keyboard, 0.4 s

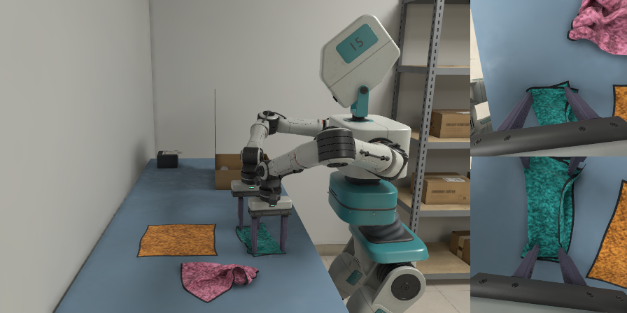R 53 596 1390, -1 100 0, -99 -1 -16, 48. L 109 596 1213, -1 100 0, -99 -1 -16, 80. Base. Camera 611, 0 24 97, 100 0 0

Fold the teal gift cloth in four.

R> a4 z9 L> a6 s1 z12
